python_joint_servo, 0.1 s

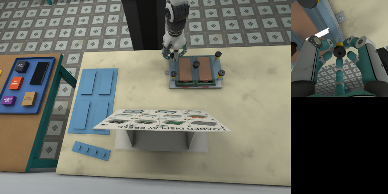R joints -25 29 129 1 22 -166, 418 171 84, 0 1 -100, -98 -18 0, 37, tips 0 -27 147, 25 -9 147, 16 21 147, -16 22 146, -26 -8 146. Torso joints 780. Base. Camera 930 109 739, -39 -10 -92, -3 99 -10
arm.servo_j([-0.441, 0.510, 2.248, 0.013, 0.378, -2.889])
arm.gripper.move(0.037)
arm.move_thumb(0.000, -0.027, 0.147)
arm.move_index(0.025, -0.009, 0.147)
arm.move_middle(0.016, 0.021, 0.147)
arm.move_ring(-0.016, 0.022, 0.146)
arm.move_little(-0.026, -0.008, 0.146)
torso.move(0.780)
base.move(0.000, 0.000, 0.000)

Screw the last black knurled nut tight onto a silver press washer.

arm.servo_j([-0.440, 0.509, 2.250, 0.014, 0.376, -2.899])
arm.gripper.move(0.038)
arm.move_index(0.025, -0.008, 0.147)
arm.move_middle(0.015, 0.021, 0.147)
arm.move_ring(-0.015, 0.021, 0.146)
arm.move_little(-0.025, -0.008, 0.147)
